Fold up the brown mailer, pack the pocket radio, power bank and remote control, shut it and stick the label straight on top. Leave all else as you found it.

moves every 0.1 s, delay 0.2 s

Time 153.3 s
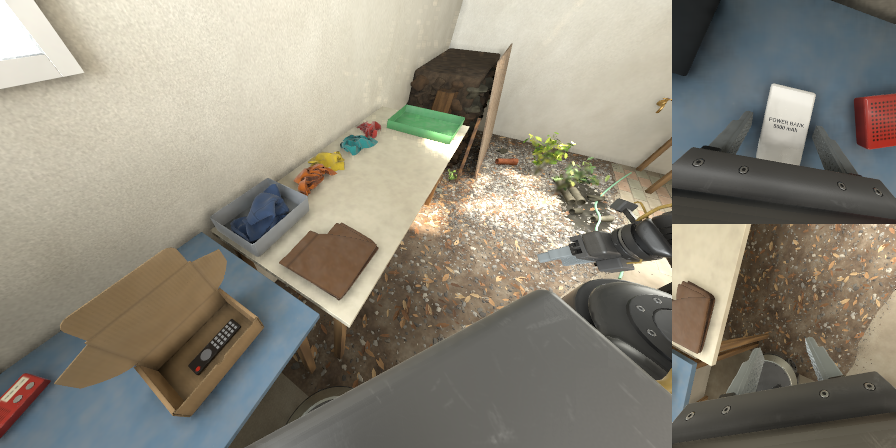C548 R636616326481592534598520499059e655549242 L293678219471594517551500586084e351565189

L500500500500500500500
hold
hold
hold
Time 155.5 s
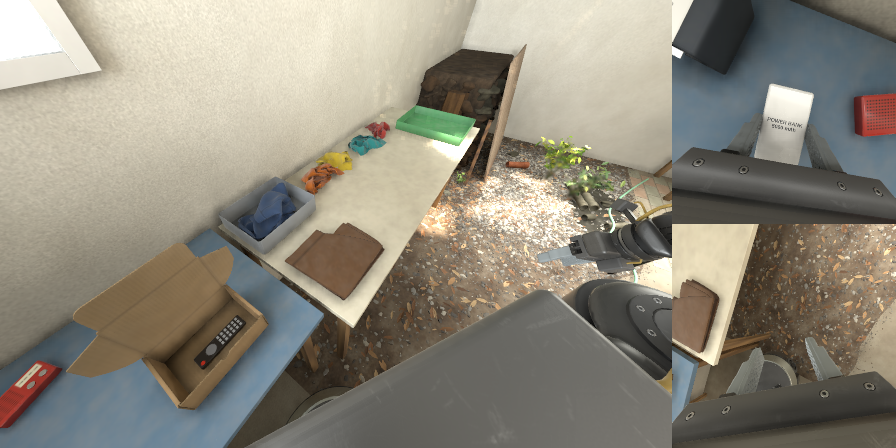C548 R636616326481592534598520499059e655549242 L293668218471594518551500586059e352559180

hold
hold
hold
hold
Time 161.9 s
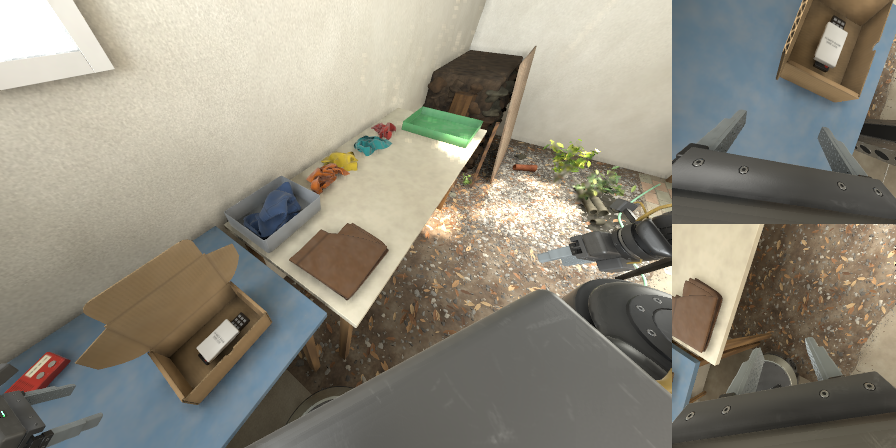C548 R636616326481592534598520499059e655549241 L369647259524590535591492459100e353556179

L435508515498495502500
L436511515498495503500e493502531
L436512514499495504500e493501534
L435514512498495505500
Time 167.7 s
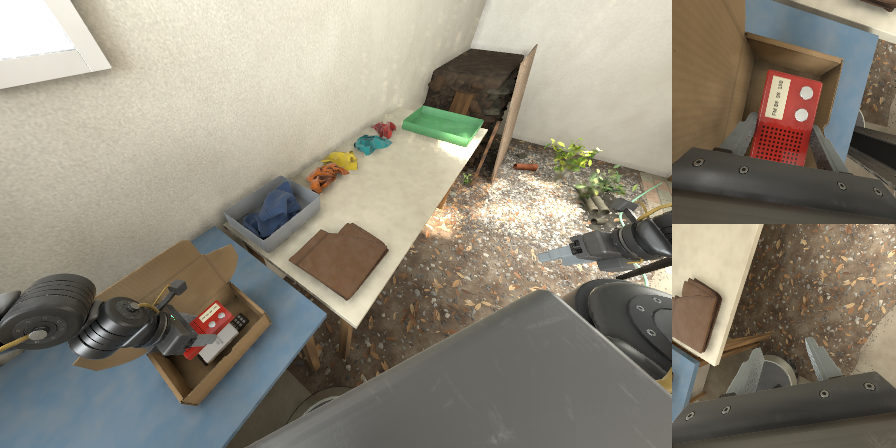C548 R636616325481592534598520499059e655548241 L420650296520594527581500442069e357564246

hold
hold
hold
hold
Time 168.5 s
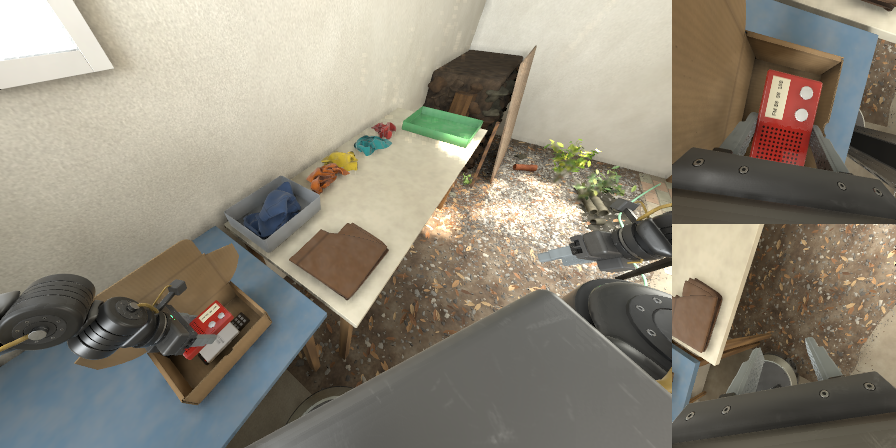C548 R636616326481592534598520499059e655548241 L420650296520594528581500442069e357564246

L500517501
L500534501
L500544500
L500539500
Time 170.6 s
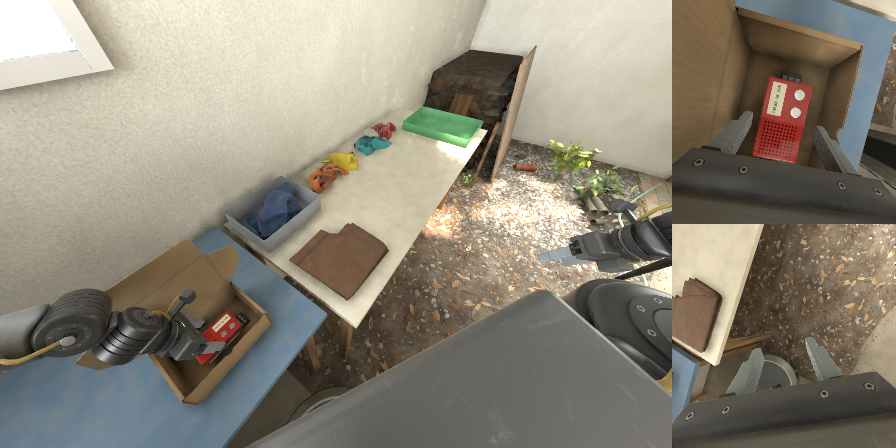C548 R636616326481592534598520499059e655549241 L421659296520594528581500442084e358570246

L542477518
L540481521499499499500
L526488515
L511495506
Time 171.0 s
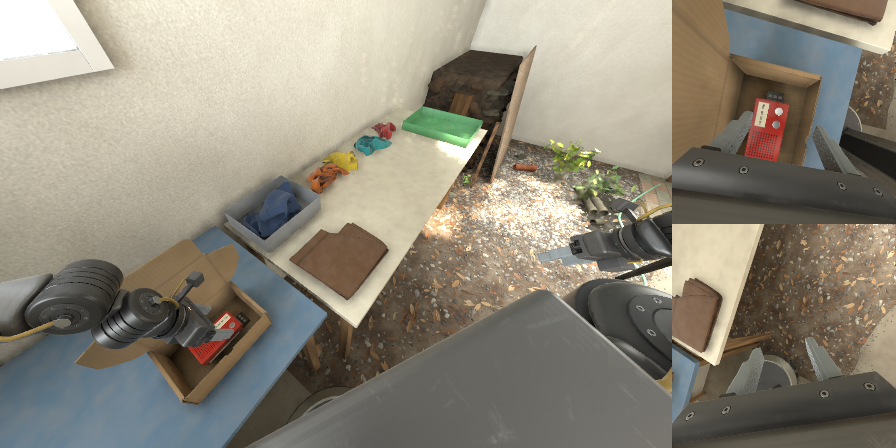C548 R636616326481592534598520499059e655548241 L434645301520594529581501441084e367561263

L500499500499500500500
hold
hold
hold
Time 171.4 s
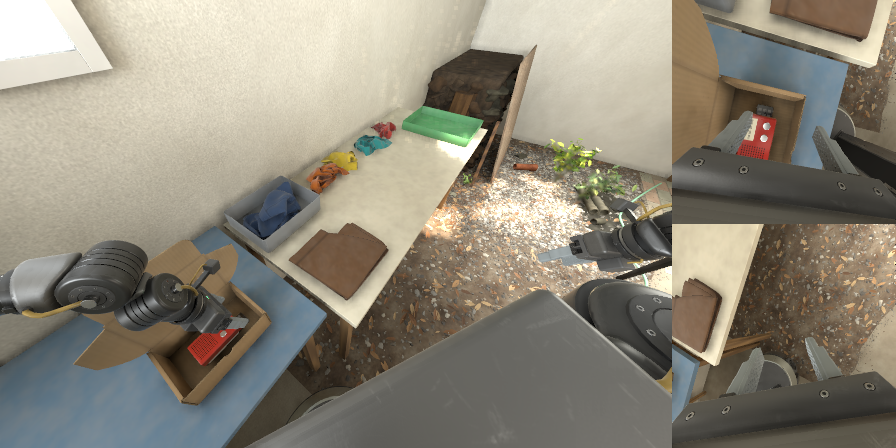C548 R636616326481592534598520499059e655548241 L439642304520594528581500442084e369560266

L501500500
B500500501
B498500507
B496500518
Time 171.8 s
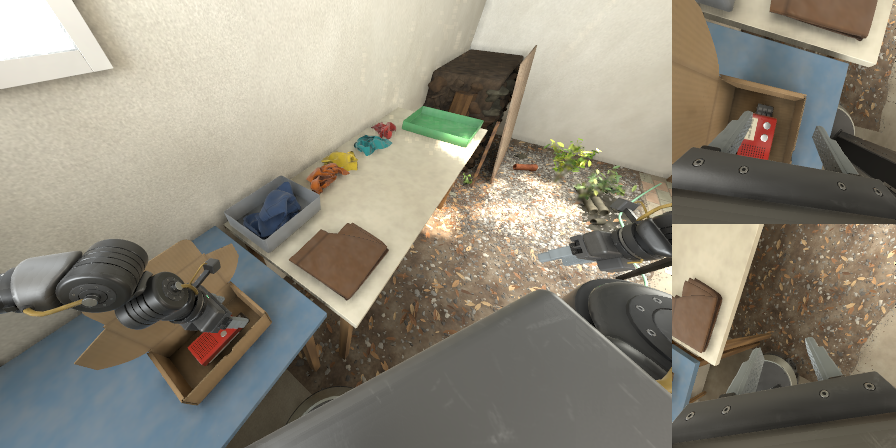C548 R636616326481592534598520499059e655548241 L439642304520594527581500442084e369560266

L499500499 B492500533
R499499500 B489500546
B486499557
R499499500 L499500498 B484499566
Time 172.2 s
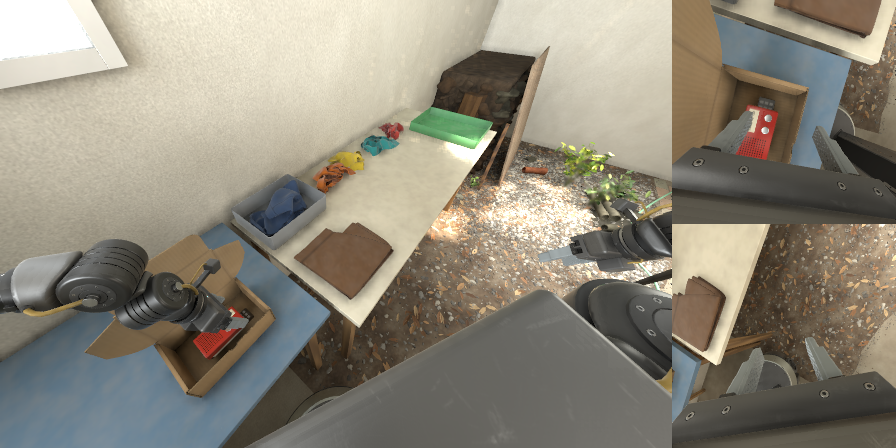C548 R636616325481592534598520499059e655548243 L439642304520594527581500441084e368560263

R499500500 B482499574
B481499578
R499500500 B480499580
B480499580
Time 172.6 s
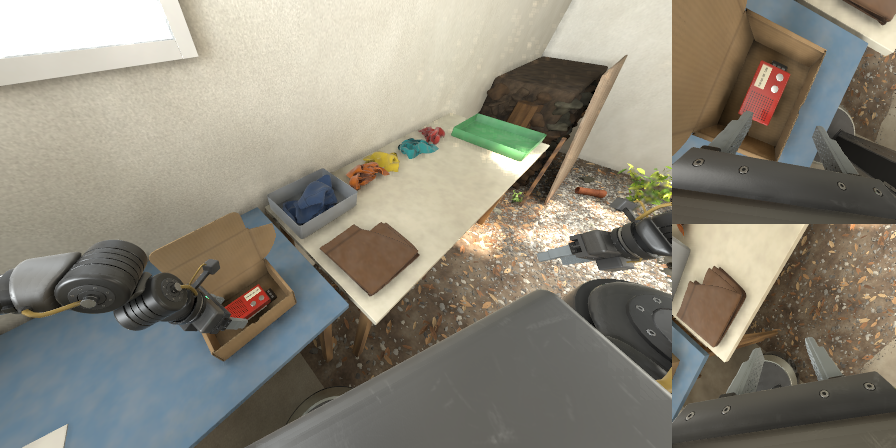C548 R636616326481592534598520499059e655548242 L439643303520594527581500441084e369560266

R500500500 B481499578
B483499572
B485499564
R501500500 B487499554
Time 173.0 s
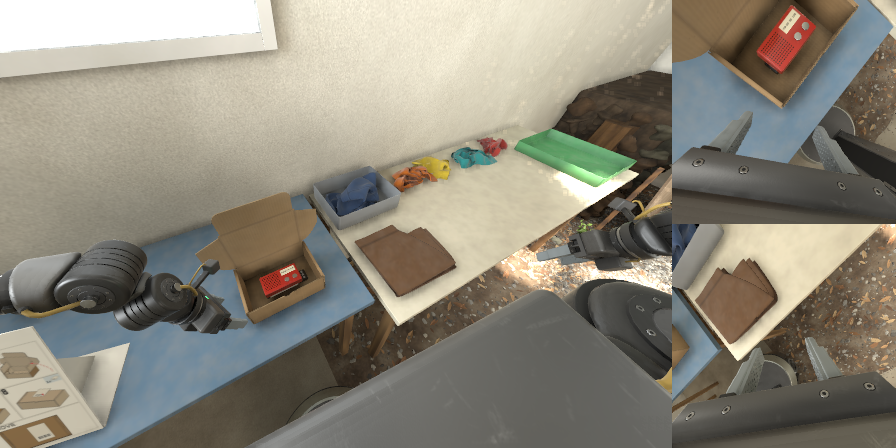C548 R636616326481592534598520499059e655548242 L439642304520594527581500441084e369560266

B490499542
R501500499 B493499528
R501500499 L501500501 B496500515
R501500499 L501500502
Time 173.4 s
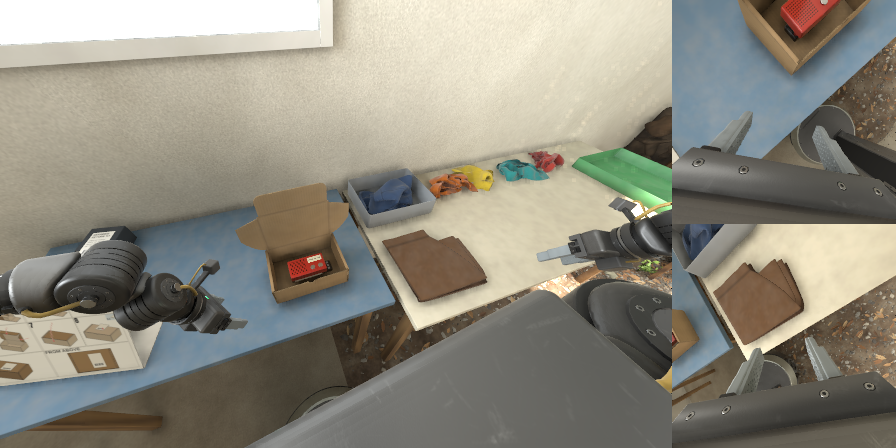C548 R636615326481592534598520499059e656548242 L439643304520594528581500441084e369560266

hold
hold
R500500500
hold
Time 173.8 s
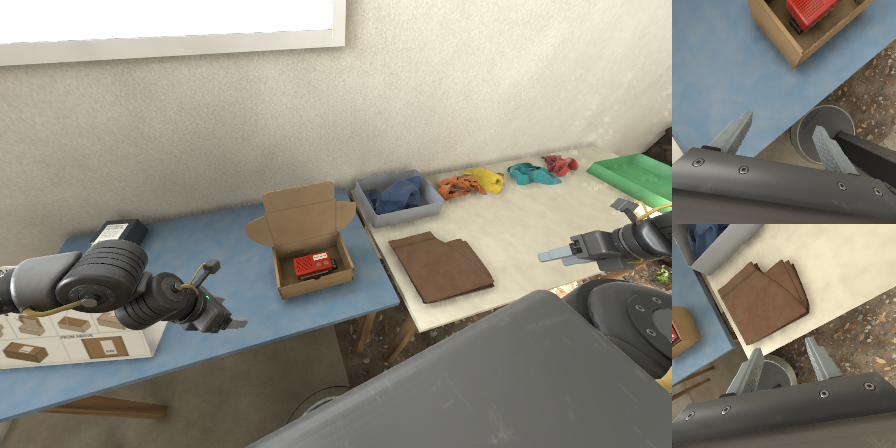C548 R636615326481592534598520499059e655548241 L439642304520594527581500441084e369560266

hold
hold
R496500502500499500500 L500499503500500499493
R478503511499494501500 L498494520497497496500
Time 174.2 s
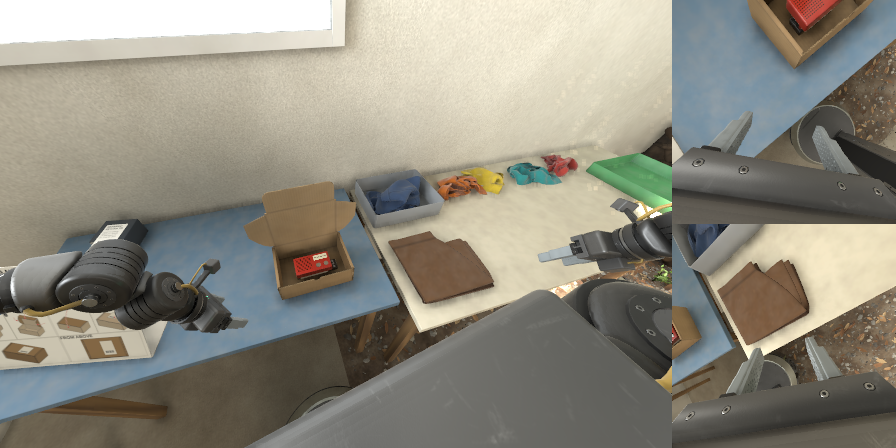C548 R636616326481592534598520499059e655548241 L439642304520594527581500441084e369560267

R457505522498489502500 L495489540494494492487
R444507529498485503500 L493486553493493489500
R441508532498484503500e503506557 L493486556492493488493
R442508530498485503500e500508559 L494485554492493488500
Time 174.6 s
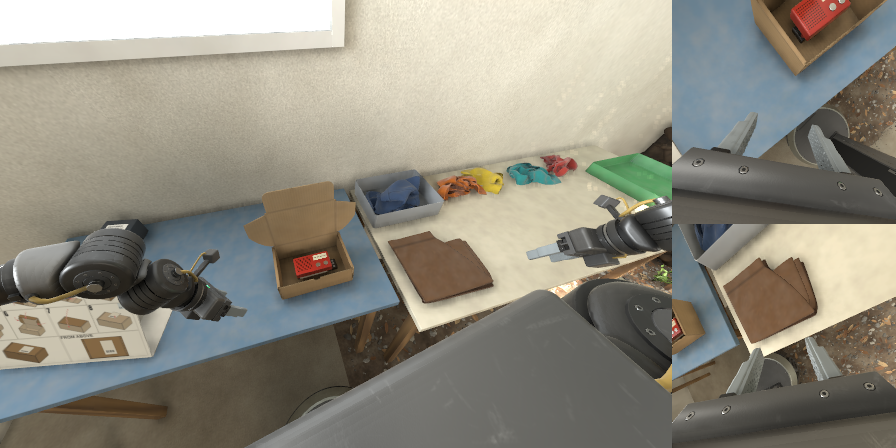C548 R628616330478592532597522506059e656548249 L438640311524594525583494445071e369559268

R443507528498485503500 L495484553493493488496
R443507528498485503500 L494484553493492489500
R443507529498484503500 L493485553493493489500
R443507529498485503500 L493488552495495491500
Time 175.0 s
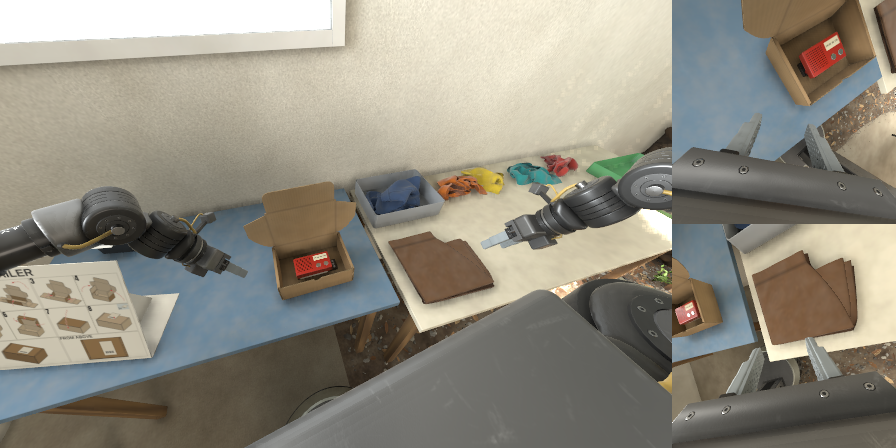C548 R603620342467592522592526528059e655551278 L435634335539590517585471456060e376557275

R443507529498485503500 L494493550497497494500
R443506529498485503500 L495497546
R444506528498485503500 L495499540501501500500
R443507528498485503500 L496500526
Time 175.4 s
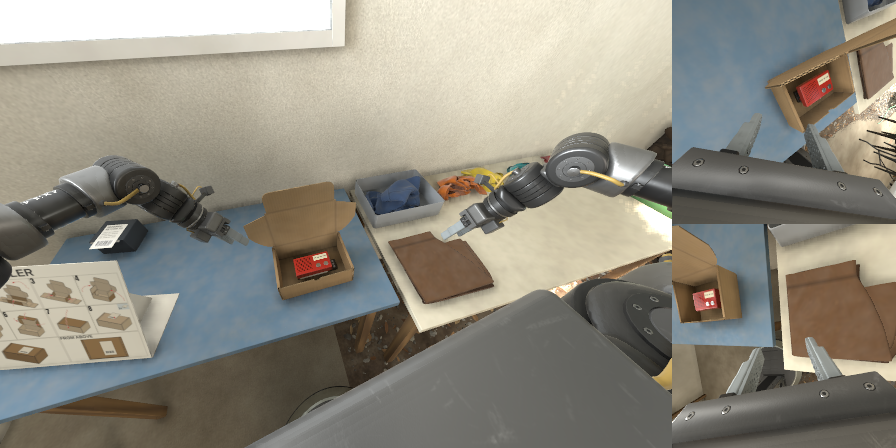C548 R580623354460591512583531546059e646552303 L433630355548587513583459463060e391555287

R444507528499485503500 L497500511
R443506528499485503500
R443505527498486503500e451505549
R443506527498486503500e447502545
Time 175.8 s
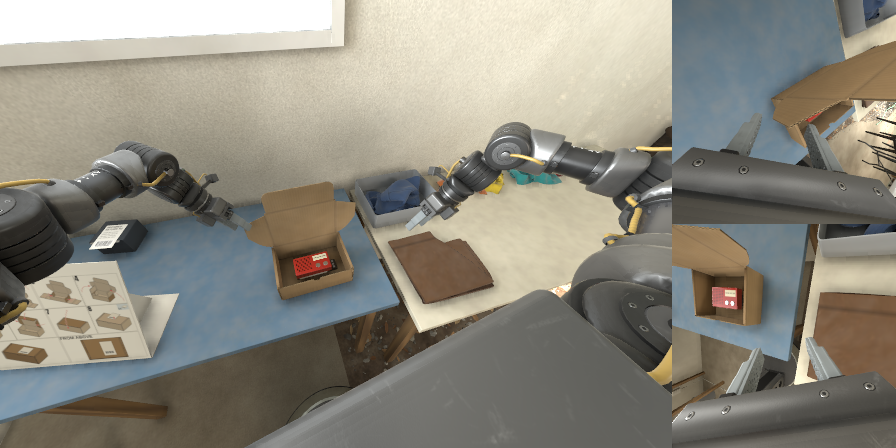C548 R560626364456590501572535559059e634555320 L432630364548587513583460462060e399554292

R445507529499486503500
R450506531499487503500
R456504533500489502500
R464503537501492501500
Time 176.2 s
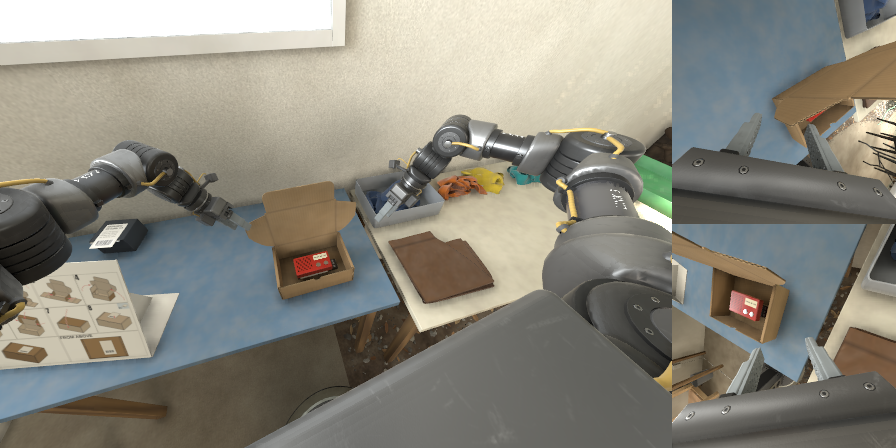C548 R535628376453587488556540573059e608556342 L432629364548587514583460462060e400554292

R474501537502495501500
R486500525
R496500511
hold
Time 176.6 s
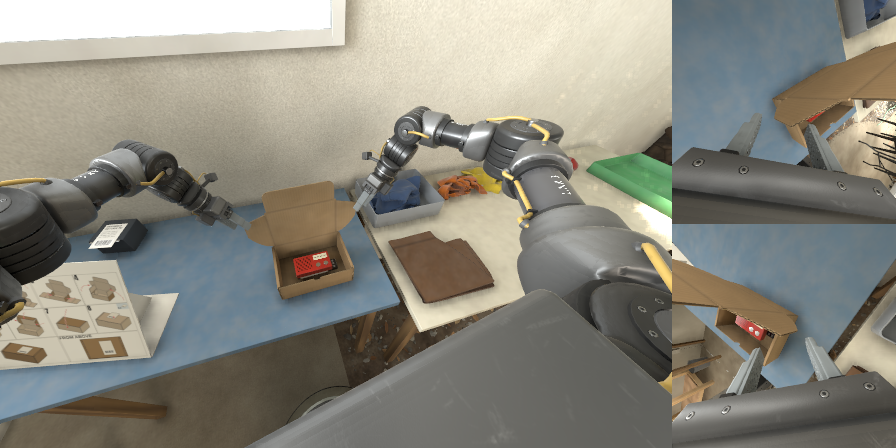C548 R523629389453587484547541578059e591556350 L432629364548587514583460462060e400554292

hold
hold
R486500495500501500500 L513500504500499500500
R472500491499502499500 L527500507499497499500
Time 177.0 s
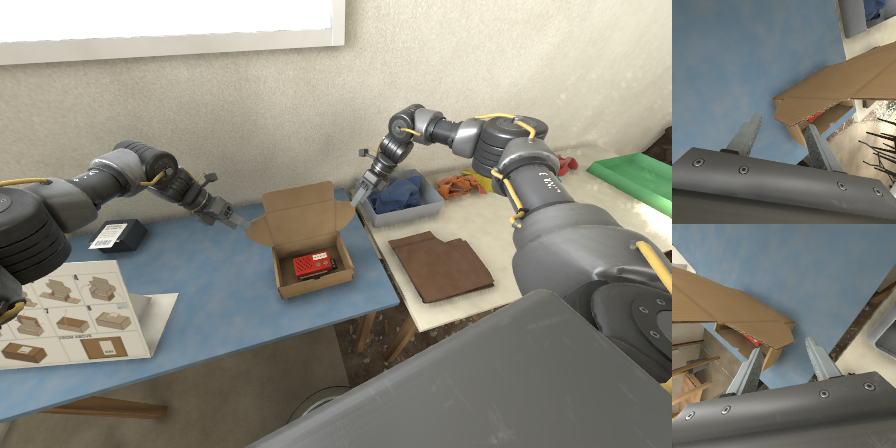C548 R522629392452586484547540578059e587555351 L432629364548587514583460462060e399554292

R465499488498504499500 L536500508498495499500
R471499490496508498500 L531499507496491499500
R480498492491515497500 L522498505491485498500
R490498495486521496500 L510498502487479496500
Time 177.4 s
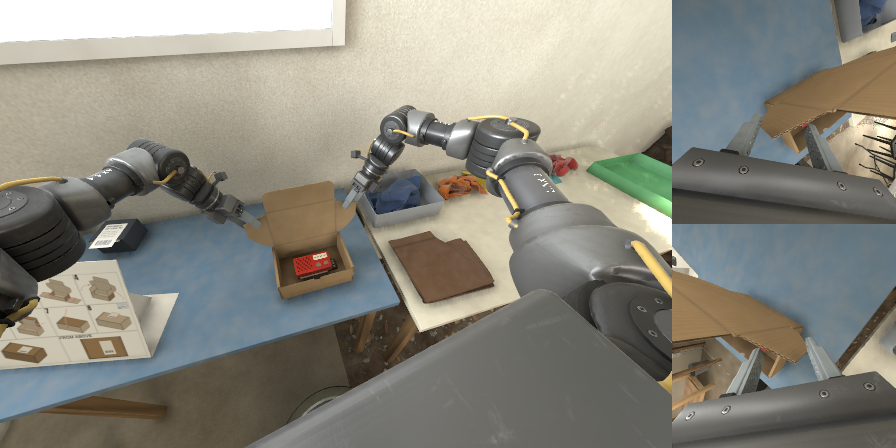C548 R514629389453587484550541577059e584556351 L440629366548587514584459465060e404555294

R497498497484524495500 L504498499484476495500
R499498495485525495500 L503498496484474496500
R498498492486526495500 L506498494485474496500
R498499488487524496500 L508499490487476496500
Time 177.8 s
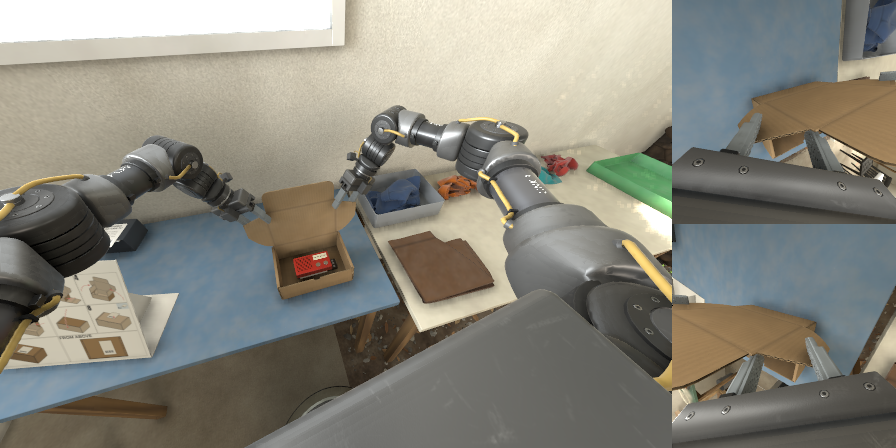C548 R508629387453587482569548554059e580558352 L446628367548587513587452495060e409556296

R497500479493514500500 L514501484494486496500
R495502472500504505486 L520502479503496496484
R492504470506499508500 L523504479510502496500
R490505474508499509464 L523504484513502496462
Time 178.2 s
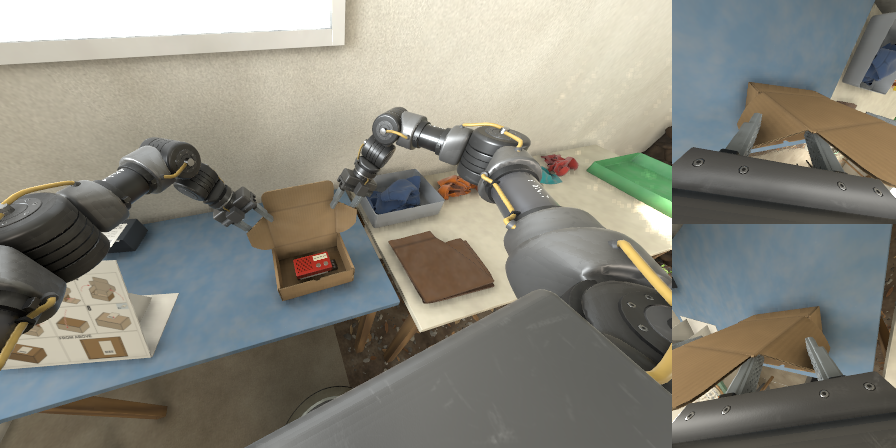C548 R508628381452586483583551523059e588563350 L450629362549586514581449529061e401562292

R492503484506499507500 L516503492
hold
hold
R496500499500499500497 L504500501501501500500
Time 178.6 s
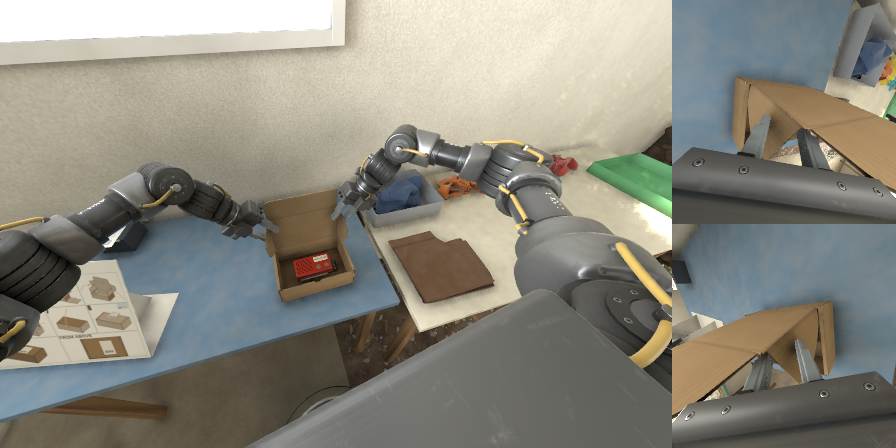C548 R505630373443582490577557529024e596568347 L456630357552582524580443521025e392569286

hold
R497499498500499500496
R497499498500499500490
L503499500500501500500
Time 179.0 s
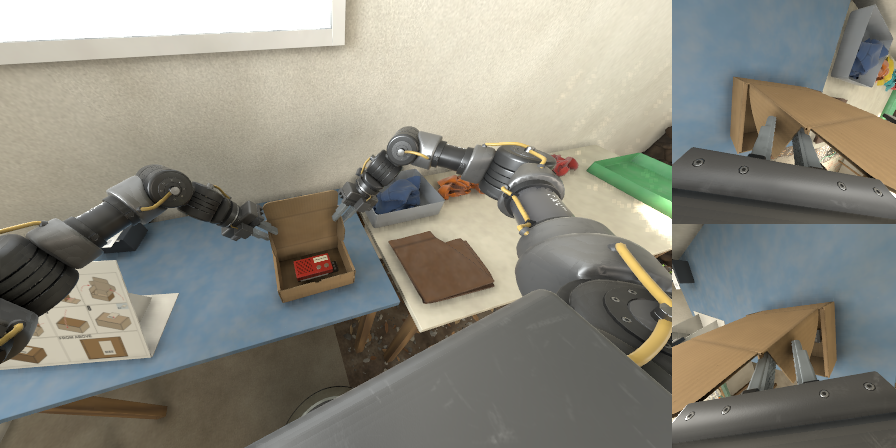C548 R505630372443582490577557529023e596568346 L456630357553581524579443521024e392569286

hold
hold
hold
hold
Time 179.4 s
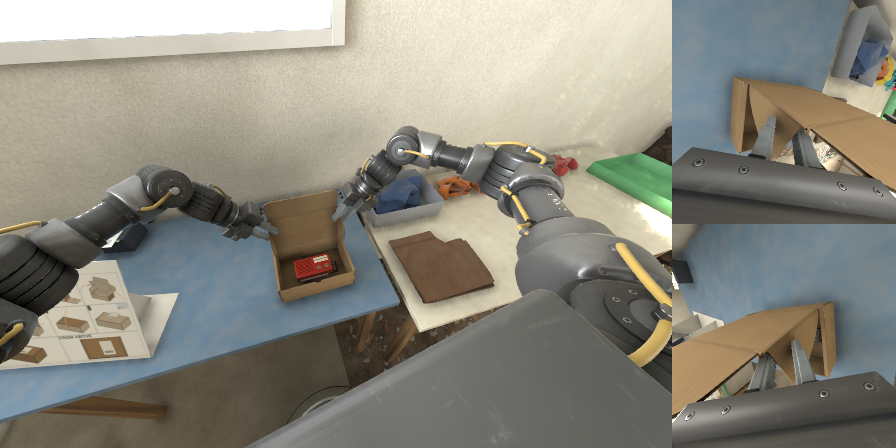C548 R505630372444582490577556529022e596568347 L456630357553582524579443521024e392569286

R500500499500500500500 L500500499500500500500
hold
R500500500 L500500500
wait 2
R502504492509500503504 L503504492509500503494
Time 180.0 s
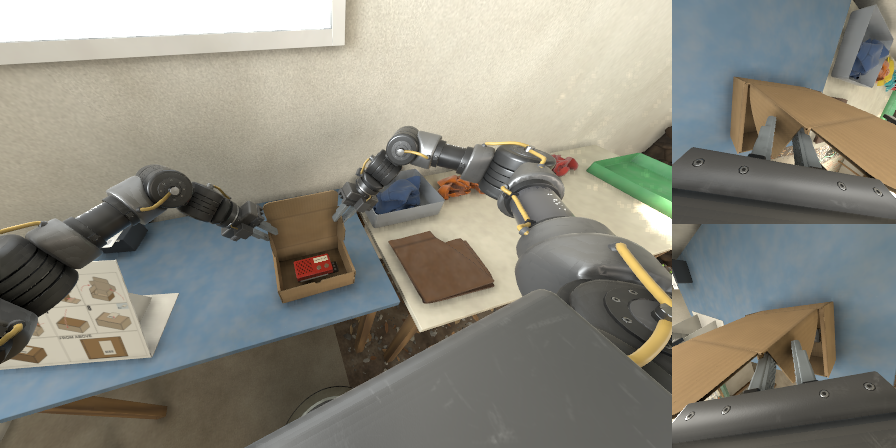C548 R505630372444582490578556529022e596567347 L456630357552582524579443521024e392569286

R505508484518500506500 L506508483518500505500
R507512476524500508500 L508512476524501507500
R506514477523500508500 L508514477524501507500
R506516479523500508500 L507516480524501506500
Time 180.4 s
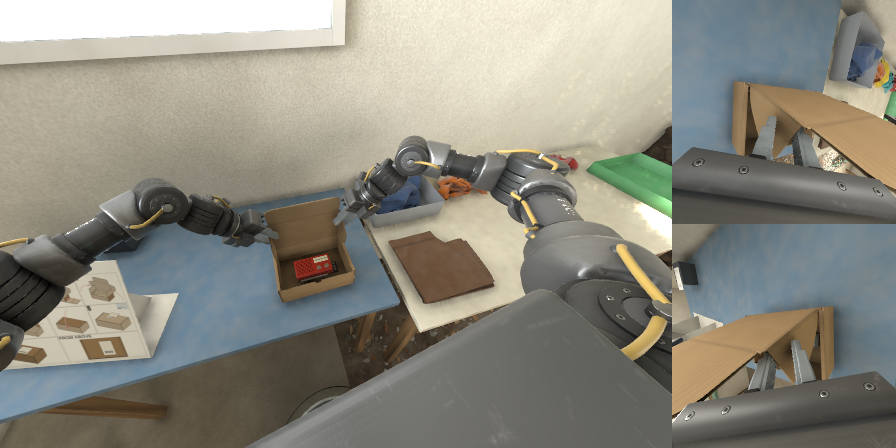C548 R507632369440580503575554538022e602570344 L457632353548580537582444513023e387573281

R505518480522500508500 L507517481523501505500
R504520481523500507500 L507520482523501506500
R504522482523500507500 L508521483523501506500
R503523484523499507500 L507523485524501506500
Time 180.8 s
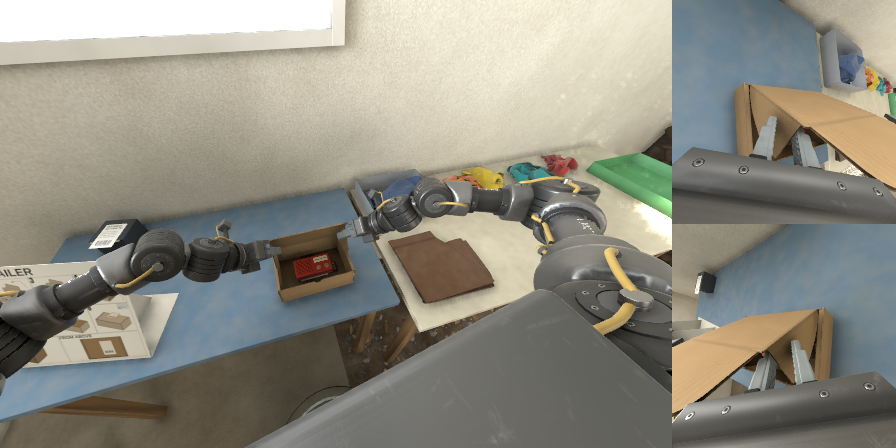C548 R509637361432568528570547554022e616578333 L460637345541568561588452495022e379586269

R503523486521499507500 L506523487522501505500
R502516491514500505500 L504516491515501504500
L502507496507501501508
R499502500
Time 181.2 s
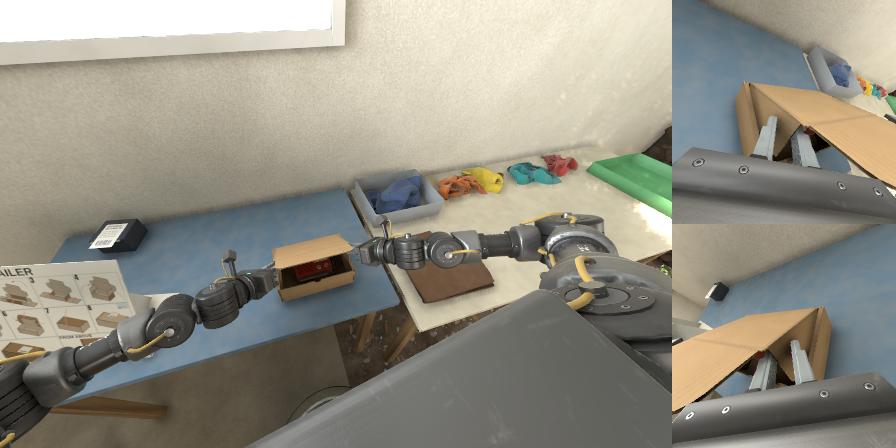C548 R511646355427549547566534567021e624593319 L461646339534549580592465482021e380608251

R499502500500499500500 L501501501
hold
hold
hold
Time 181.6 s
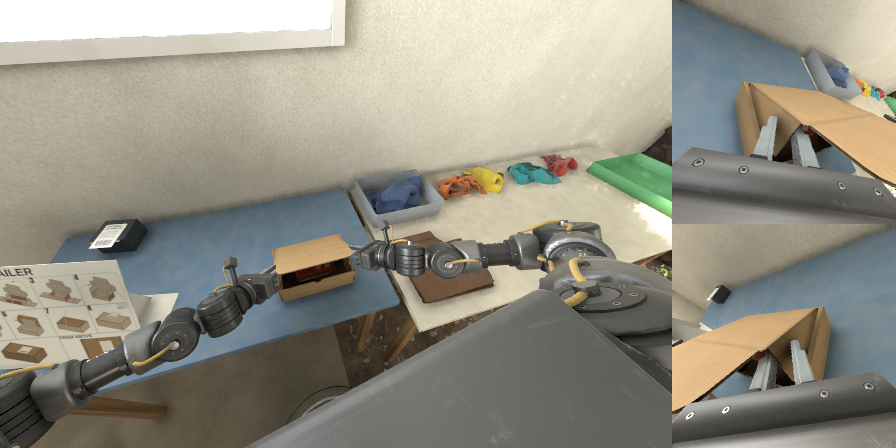C548 R511646355427549548566533567020e624593319 L462646339535548581592465481021e380609250

R499501500500499500518 L501500501500501500517
hold
hold
hold
hold
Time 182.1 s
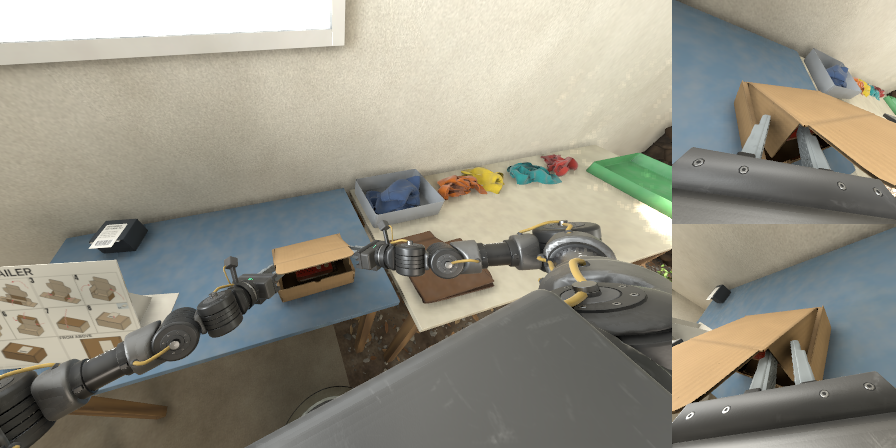C548 R511646355427549547566533568028e624594319 L462646339535547581592465481038e380609250

hold
R508496496 L496496492
R521487487 L490487477
R528480481495500504500 L483479469497496496503
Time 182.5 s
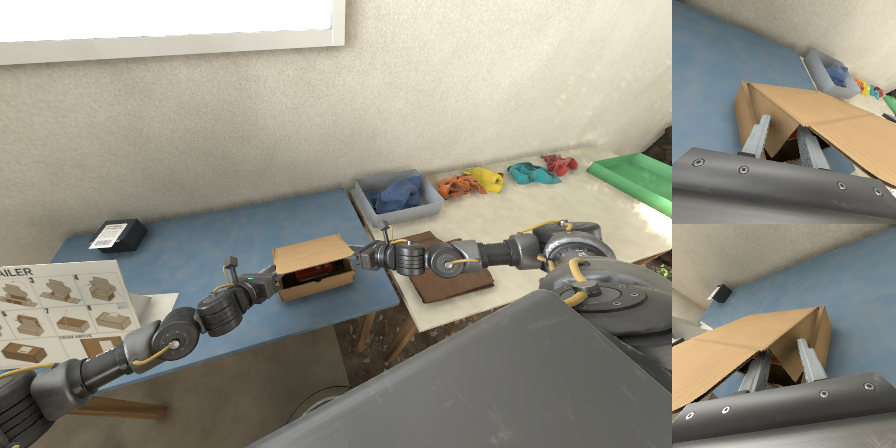C548 R511646355426548547565533568038e624593318 L462646339535547581592465480038e379609250

R525479480486500511500 L478476471493489490500e477483483
R516485486477499517504 L475479482488481483506
R506491495470497520500 L475484495484475478500
R500494501466496519506 L476486504482473476504e493479514
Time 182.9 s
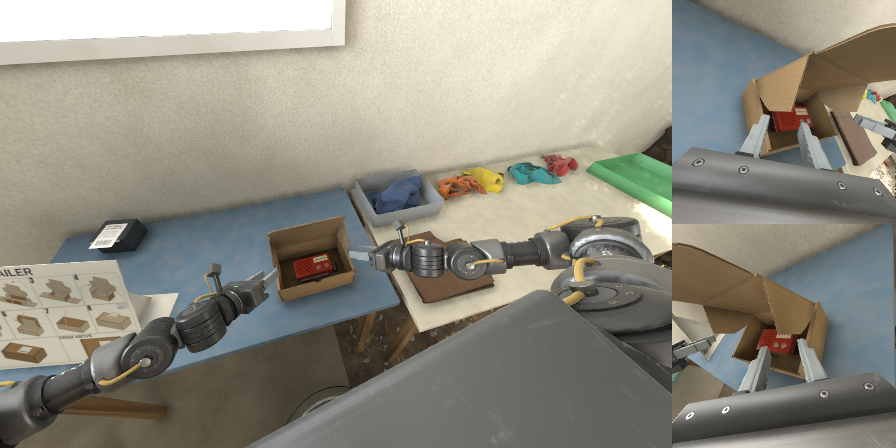C548 R520639348422547541562547563038e634582314 L455638329532549581590457491044e371603244

R499493502465495517500 L478487506482474476500e499483517
R499490501465495514500 L479488504483475478504e503485521
R499488502465494512500 L479487503483474478500e502475528
R498487504465494510503 L479488503484475479500e500466529
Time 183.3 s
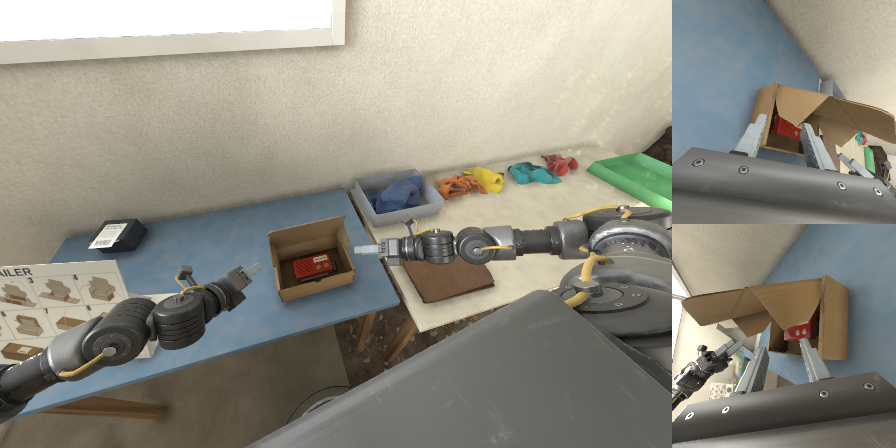C548 R521636347410539517543583536044e635578314 L446633329522559578568434532052e369596248

R497485508464494509500 L485493503489483486500
R497483510461494507500 L493498502494492494500
R497480511459494506500
R497476513458495505503e482506517
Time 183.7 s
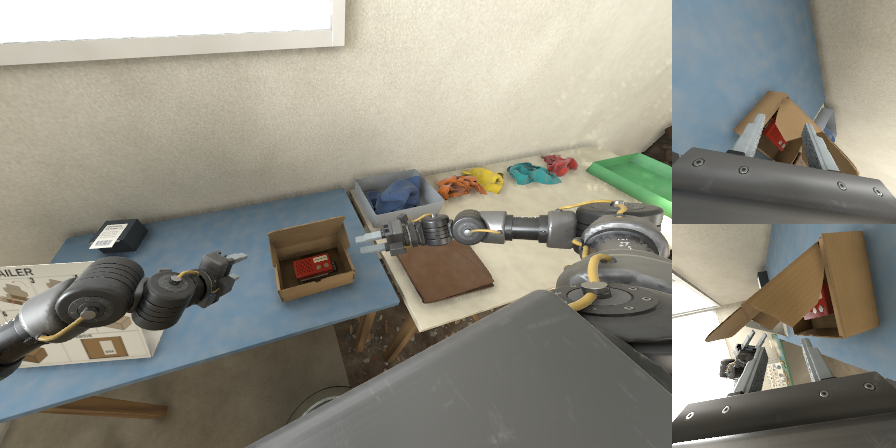C548 R520632349405530496530595500047e632579317 L439629330516567572539428558052e369588255

R497475516458496503500
R496473519458497502500
R496473521458498501500
R496473521459499500500
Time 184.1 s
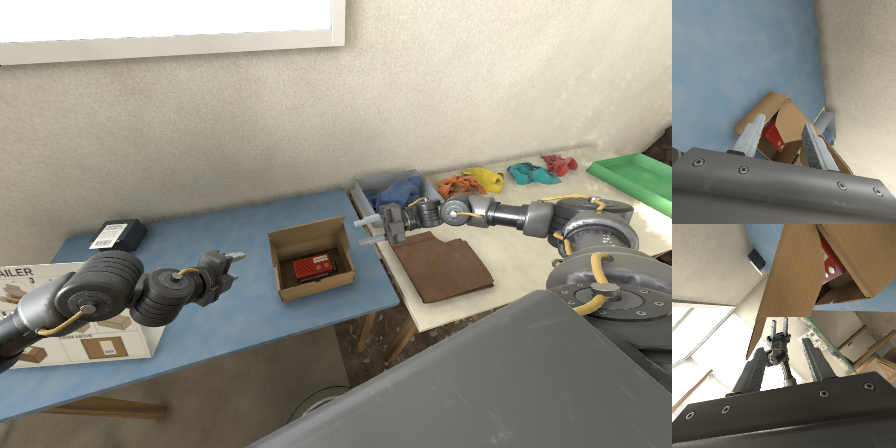C548 R519622356404513474526579444050e624582325 L439629330516568571538429560052e369587256

R497481515472499500500
hold
hold
hold
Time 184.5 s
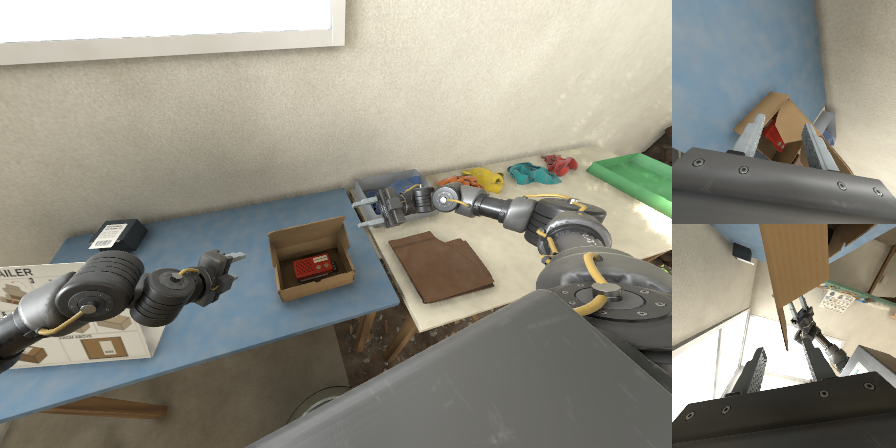C548 R518613363405500470527546415050e620586327 L439629330516569571538429560052e369587256

hold
hold
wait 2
R487502493501500500485
R474503487502500501472
